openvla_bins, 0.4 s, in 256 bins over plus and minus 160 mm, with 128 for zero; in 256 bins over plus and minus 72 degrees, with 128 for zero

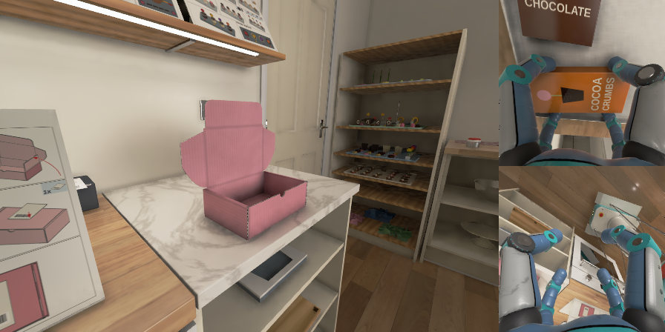R 304 -58 128, 0 97 23, -79 14 -59, 61, tips 0 -38 123, 38 0 123, 0 37 123, -37 0 123. L -755 177 290, -1 97 24, 99 -1 12, 79, tips 0 47 123, 46 0 123, 0 -46 123, -46 0 123. Base. Head 24 14. Camera 259, 0 -97 -24

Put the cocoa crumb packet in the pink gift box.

128 128 128 128 128 128 125 128 128 128 128 128 128 128 128 128 128 128 128 131 114 126 128 128 128 130 128 128 128 128 128 128 128 128 128 128 128 128 128 128 128 128 128
